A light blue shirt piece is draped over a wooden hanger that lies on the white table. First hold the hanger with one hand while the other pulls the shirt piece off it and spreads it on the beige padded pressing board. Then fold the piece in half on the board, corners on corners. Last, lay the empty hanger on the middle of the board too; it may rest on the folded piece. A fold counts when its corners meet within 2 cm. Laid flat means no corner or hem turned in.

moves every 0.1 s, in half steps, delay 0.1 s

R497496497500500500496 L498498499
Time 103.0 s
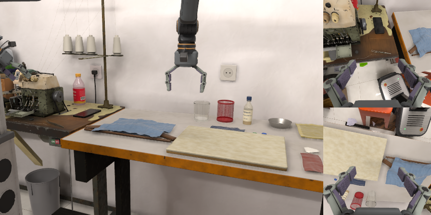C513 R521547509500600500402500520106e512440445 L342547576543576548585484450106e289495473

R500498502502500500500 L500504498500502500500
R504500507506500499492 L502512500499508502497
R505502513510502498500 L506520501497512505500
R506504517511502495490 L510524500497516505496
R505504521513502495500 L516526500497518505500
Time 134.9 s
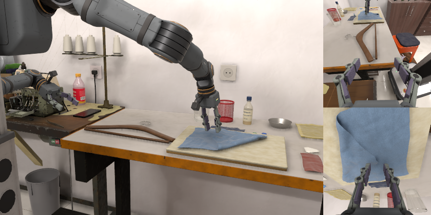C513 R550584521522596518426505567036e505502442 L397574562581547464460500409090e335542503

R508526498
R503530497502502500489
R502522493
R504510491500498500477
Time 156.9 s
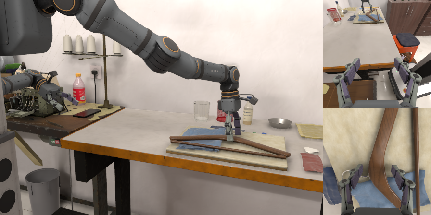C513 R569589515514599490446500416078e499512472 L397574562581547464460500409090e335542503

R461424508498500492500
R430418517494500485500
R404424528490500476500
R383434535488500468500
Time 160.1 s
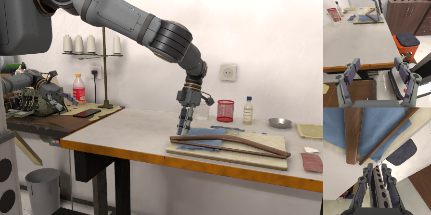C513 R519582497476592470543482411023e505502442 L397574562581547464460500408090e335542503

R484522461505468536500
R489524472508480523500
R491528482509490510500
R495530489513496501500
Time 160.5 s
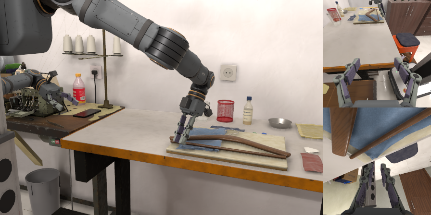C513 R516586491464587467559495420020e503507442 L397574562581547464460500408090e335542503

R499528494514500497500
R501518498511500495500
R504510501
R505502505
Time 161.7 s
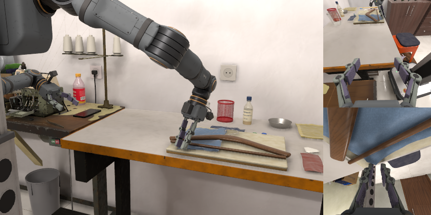C513 R518590491465590474560500420020e503506440 L398574562581547464460500409090e335542503

R481462513500500500520
R482464521
R484470520
R489478515
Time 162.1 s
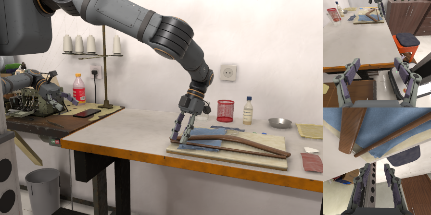C513 R515584493465590473560500420040e505500440 L397574562581547464460500409090e335542503

hold
hold
hold
hold
R492490510502500500504
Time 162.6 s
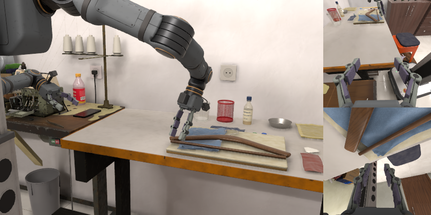C513 R515582495465590473560500420040e506499440 L397574562581547464460500409090e335542503

R485480522504500499512
R474464544506500499500
R467452560508500498513
R460442572508500498500
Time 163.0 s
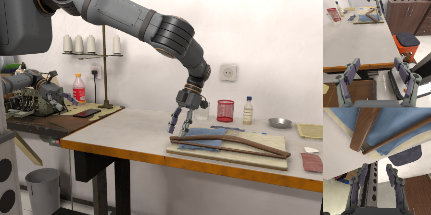C513 R513580498465590475560501420052e506499441 L397574562581547464460500408090e335542503

R456438579510500498512
R454436581510500498500
R454436581512500497511
R456438579512500499500
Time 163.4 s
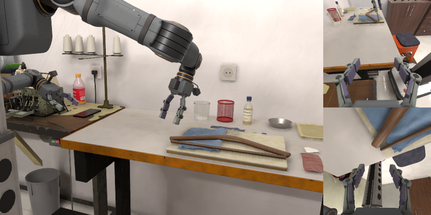C513 R507571510466592479560504420069e505503445 L397574562581547464460500408090e335542503

R458442574510500500506
R465452560508500500500
R474464545506500499500
R483478525
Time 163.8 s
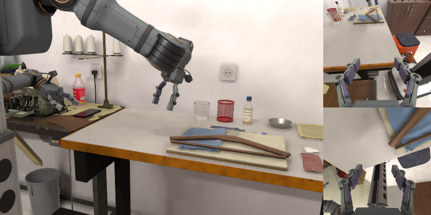C513 R500561523467593485560508421080e502511452 L397574562581547464460500408090e335542503

hold
hold
R498498499
hold
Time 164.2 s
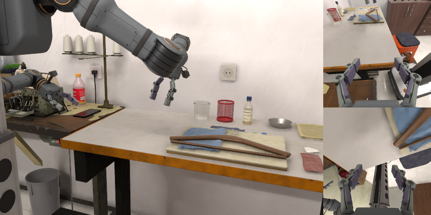C513 R498559526468594486561509421080e500513455 L397574562581547464460500408090e335542503

hold
hold
hold
hold
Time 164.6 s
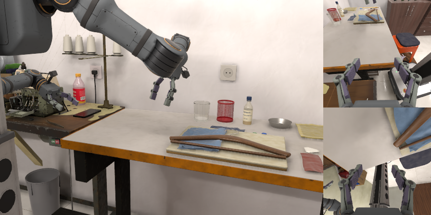C513 R498559527468594486561509421080e500513455 L397574562581547464460500408090e335542503

hold
hold
hold
hold
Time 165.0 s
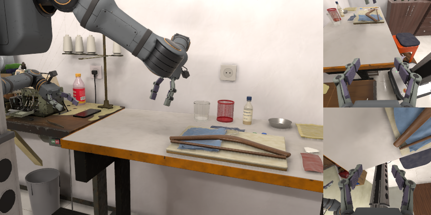C513 R498559527467594486561509421080e500513455 L397574562581547464460500408090e335542503

done
